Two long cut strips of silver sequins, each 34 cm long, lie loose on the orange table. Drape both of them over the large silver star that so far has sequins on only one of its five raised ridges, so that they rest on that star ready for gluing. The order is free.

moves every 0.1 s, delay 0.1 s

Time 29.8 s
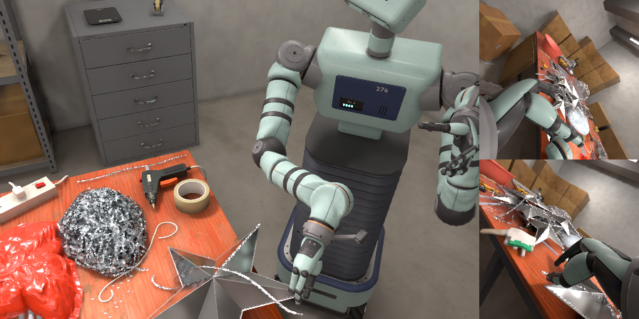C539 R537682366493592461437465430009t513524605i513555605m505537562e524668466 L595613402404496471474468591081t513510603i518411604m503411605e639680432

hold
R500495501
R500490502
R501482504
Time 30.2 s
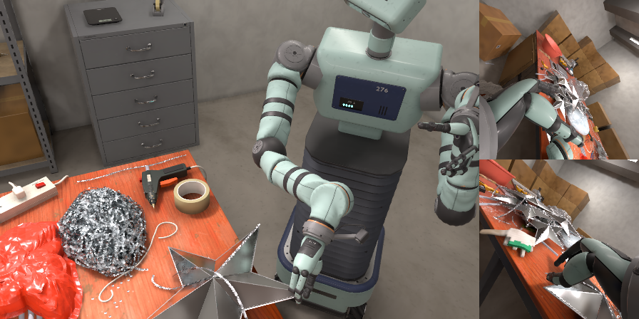C539 R537681366493592461437465430008t513525605i513554605m505537562e524668466 L595613402404496471474468591081t513510603i518411604m503411605e639680432

R501472506e498491496
R496469515501498501500
R486472529503495503500
R477478539504493504500
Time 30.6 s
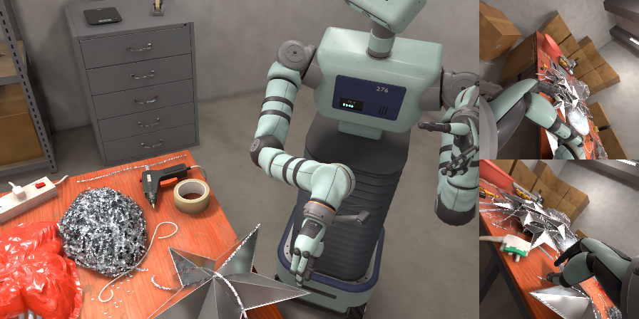C539 R536670371493592461440465428008t513525605i513554605m505537562e523666466 L595613402404496471474468591081t513510603i518411604m503411605e639680432

R472486543504491504500e470516522
R471491545504490505500e467515525
R471492546505491505500e469513527
R471493547505491505500
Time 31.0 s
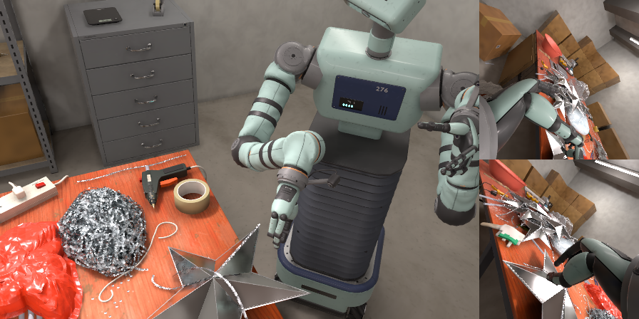C539 R524664389492593465452465419008t513525605i513554605m505537562e510673476 L595613402404496471474468591081t513510603i518411604m503411605e639680432

R471495547505491505500
R471498547506491505500
R471499547506490505500
R471500547505490505500
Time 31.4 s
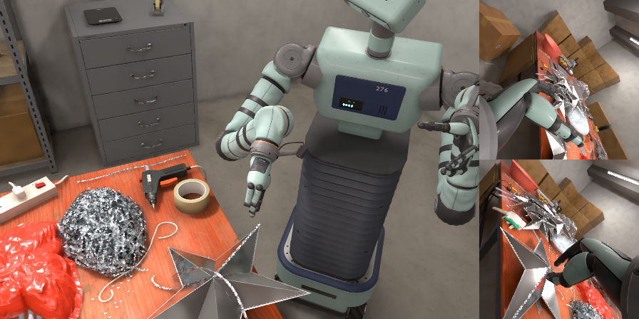C539 R511663410489595470467468411008t513525605i513554605m505537562e498679489 L595613402404496471474468591081t513510603i518411604m503411605e639680432

R472502547505490505500
R473504547506490505500
R473505547506491505500
R473505547505491505500
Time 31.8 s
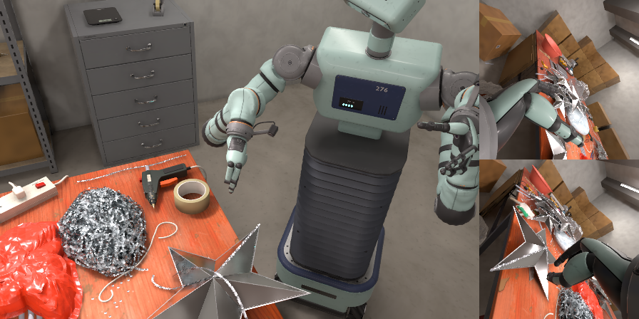C539 R499664430486596475484472405008t513525605i513554605m505537562e487680508 L595613402404496471474468591081t513510603i518411604m503411605e639680432

R473506547505490505500
R473507547505490505500e495503549
R473507547505490505500e501505546
R473507546505491505500e505503544
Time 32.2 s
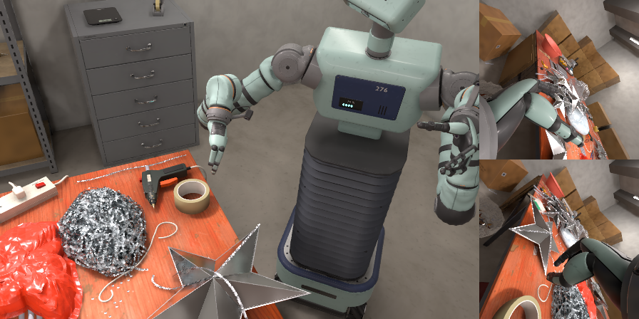C539 R487668451482596478500478403008t513525605i513554605m505537562e482681531 L595613402404496471474468591081t513510603i518411604m503411605e639680432

R473507546505491506500e508502542
R474509547505491506500e511503539
R474511547506491505500e513504536
R474513546506491505500e515504532
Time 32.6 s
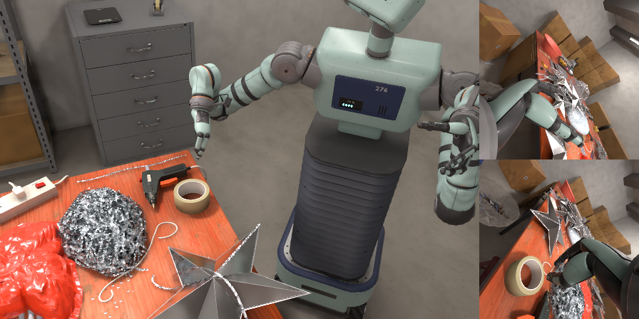C539 R475672471477596481516485402008t513525605i513554605m505537562e486684550 L595613402404496471474468591081t513510603i518411604m503411605e639680432

R474515545505491505500e517505528
R475519544504492504500e518507524
R476522543504493504500e519507520
R477526541504493504500e519508516
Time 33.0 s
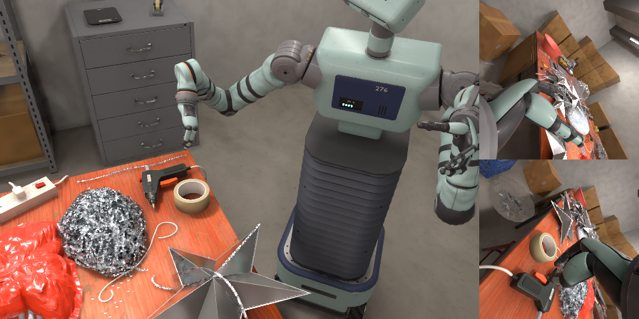C539 R464680490473595483530492405008t513525605i513554605m505537562e494686563 L595613402404496471474468591081t513510603i518411604m503411605e639680432

R478528539504494504500e519508511
R481528534504495503500e516508507
R484524529503496503500e512506504
R488518522503497502500e508504502
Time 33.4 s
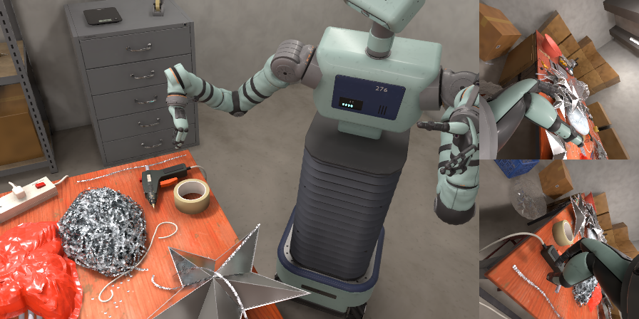C539 R453693507470594485539498408008t513525605i513554605m505537562e504691569 L595613402404496471474468591081t513510603i518411604m503411605e639680432

R493511515502498501500
R497505509501499501500
R499502504
hold
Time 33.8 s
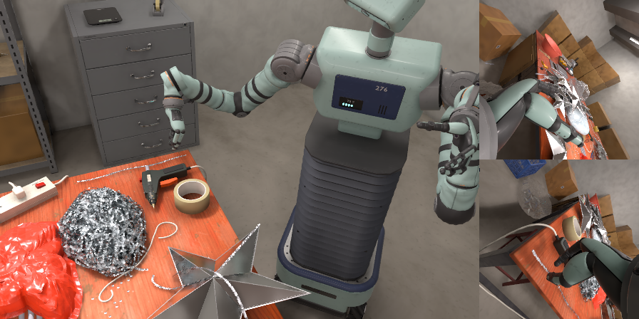C539 R451697511469594486542500409008t513525605i513554605m505537562e505691569 L594613402404496471474468591081t513510603i518411604m503411605e639680432

hold
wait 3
R502498500
hold
hold
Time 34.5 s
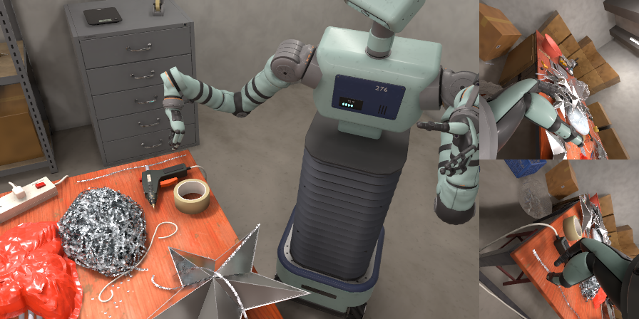C539 R451697511469594486541500409008t513525605i513554605m505537562e505692569 L594613402404496471474468591081t513510603i518411604m503411605e639680432

hold
R502501499
R503506497
R505511495
R505514494
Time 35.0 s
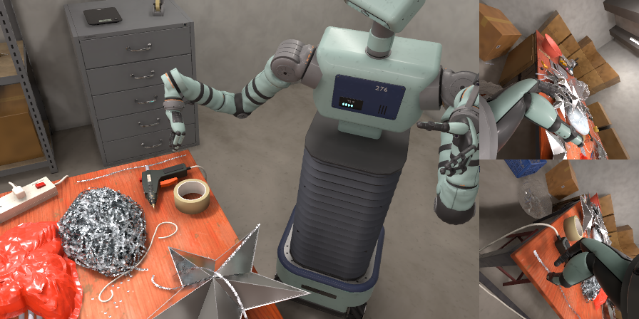C539 R452699510469594486541500409008t513525605i513554605m505537562e506693568 L595613402404496471473468591081t513510603i518411604m503411605e639680432

R504512495
R503508497
R502503499
R501500500
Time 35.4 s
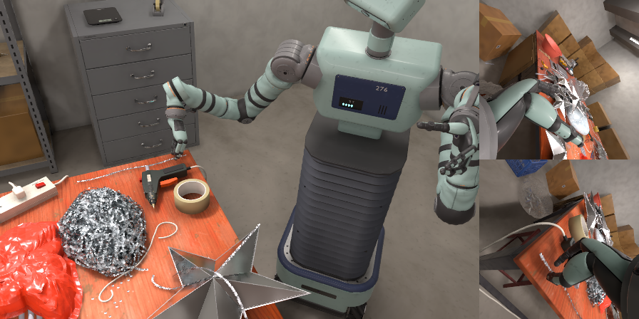C539 R453704508469594486541500409008t513525605i513554605m505537562e510696565 L594613402404496471473468591081t513510603i518411604m503411605e639680432

hold
hold
Rt500503500i500498500
Rt500505500i501496500
Rt500505500i501495500
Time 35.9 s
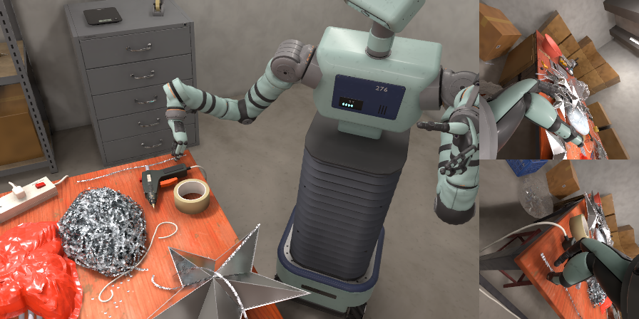C539 R453705508469594486541500409006t513526605i513553605m505537562e510696565 L595613402404496471473468591081t513510603i518411604m503411605e639680432

Rt500505500i501495500
Rt500505500i500495500
Rt500505500i500495500
Rt500505500i500495500
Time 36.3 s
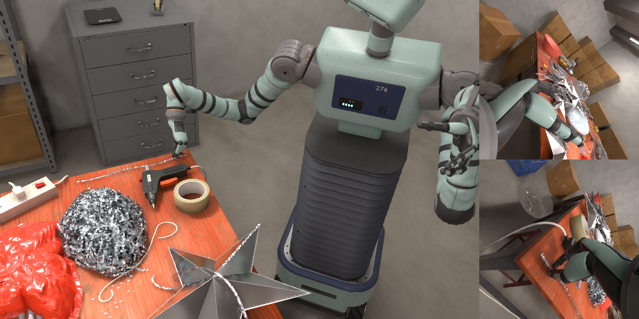C539 R453705508469594486541500409000t513532605i514547606m505537562e510696565 L595613402404496471473468591081t513510603i518411604m503411605e639680432

Rt500503499i500497499
Rt500504499i501496499m500500499
Rt500505499i501495499m500500498
hold
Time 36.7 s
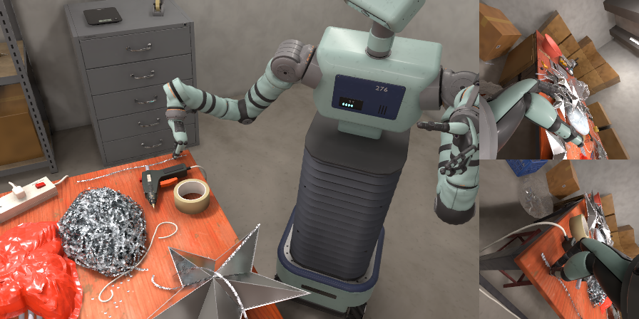C539 R453705508469594486541500409000t513535605i514542605m505537561e510696565 L595613402404496471474468591081t513510603i518411604m503411605e639680432

Rm500500498
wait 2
R502498501
R505498502
R508499504e506504500
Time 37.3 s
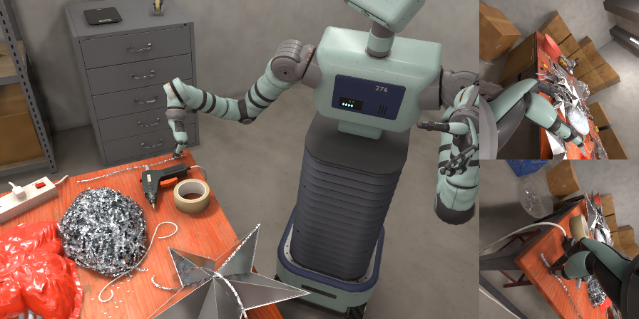C539 R453705508469594486541500409000t513536605i514543606m505537559e510696565 L594613402404496471473468591081t513510603i518411604m503411605e639680432

R513499506
R517498508
R519498509
R519499509
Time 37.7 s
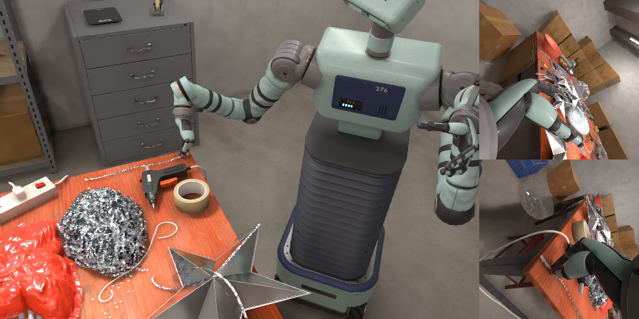C539 R459705511469594486541500409000t512536605i514543606m505537559e514697567 L595613402404496471473468591081t513510603i518411604m503411605e639680432

R515499507
R510498505
R506499502
hold
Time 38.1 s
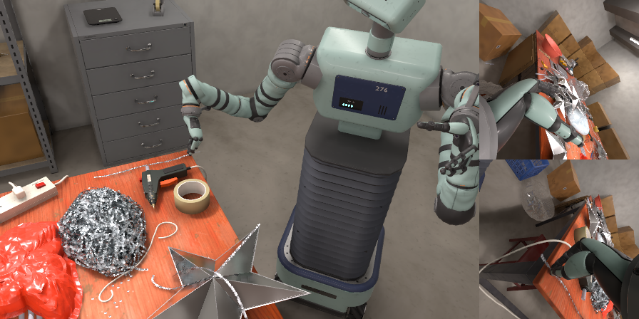C539 R465705513469594486541500409000t512535605i514544606m505537559e520698571 L595613402404496471473468591081t513510603i518411604m503411605e639680432

hold
hold
R503498502t501503499i500497499
R507498504t501498500i499502500m500500501e506502499
R510498505t501492500i499508500m500500503
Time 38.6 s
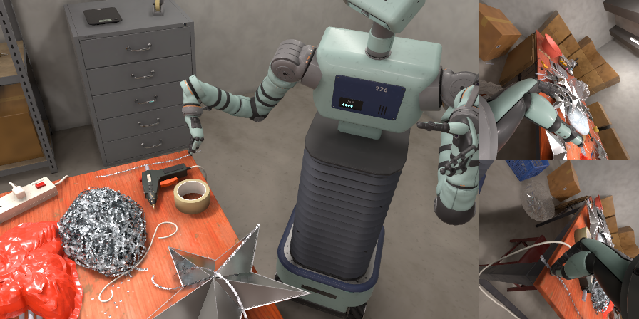C539 R466705514469594486541500409000t512536605i514543606m505537559e521697572 L594613402404496471473468591081t513510603i518411604m503411605e639680432

R511499505t501490500i499509500
R510501505
R508504504
R505506502
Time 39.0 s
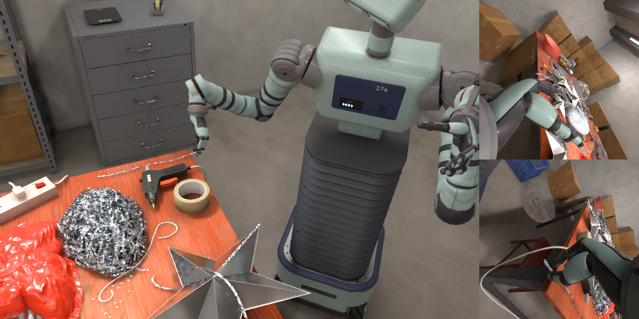C539 R470705516469594486541500409005t513526605i513552606m505537562e525698573 L595613402404496471474468591081t513510603i518411604m503411605e639680432

R502506501
R501503501
hold
hold
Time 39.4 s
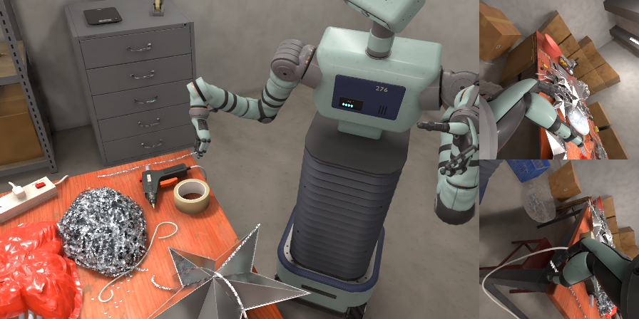C539 R470708516469594486541500409007t513525605i513553606m505537562e528699572 L595613402404496471474468591081t513510603i518411604m503411605e639680432

Rt500505500i500496500
Rt500507500i501494500
Ri501494500
Rt500506500i501494500
Rt500506499i501494499
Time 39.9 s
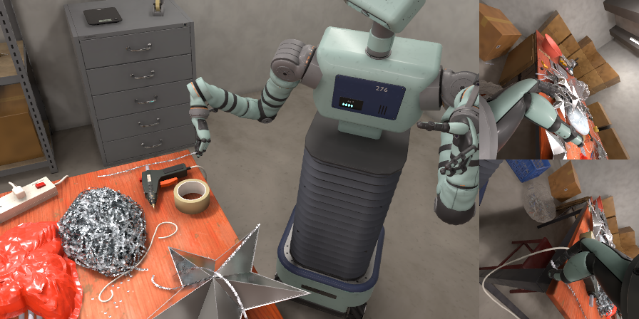C539 R470708516469594486541500409000t513531605i514547606m505537562e528699572 L595613402404496471474468591081t513510603i518411604m503411605e639680432

Rt500506500i501494499
Rt500506499i501494498
Rt500507499
Rt500505498i500496498
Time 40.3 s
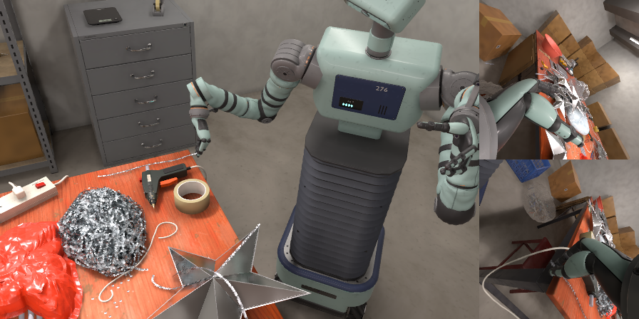C539 R470708516469594486541500409000t513535605i514544606m505537562e528699572 L595613402404496471474468591081t513510603i518411604m503411605e639680432

Rt500506498i500494498m500500498
R500498500m500500497
R499495499501500501500
R498490497501501501500t501506498m500500497
R495485495501502501500
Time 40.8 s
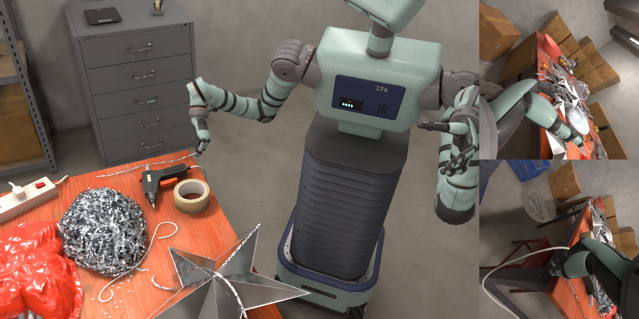C539 R470707516469594487541501409000t512536605i514544606m505537560e527699572 L595613402404496471474468591081t513510603i518411604m503411605e639680432

R492481493501503502500e480495499
R489476491500504502500e475493497
R487471488499505502500e471490497
R484465485498506502500e467487495
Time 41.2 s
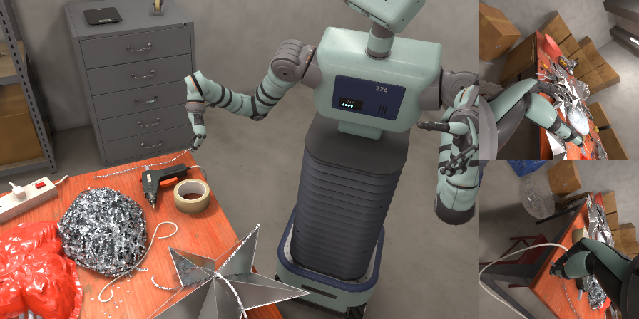C539 R466700512466593489537503407000t512535605i514544606m505537558e519696573 L595613402404496471473468591081t513510603i518411604m503411605e639680432

R482461482496508502500e464486492
R481459480494509502500e465486488
R480458479492510502500e467487484
R479456478490511502500e470488480
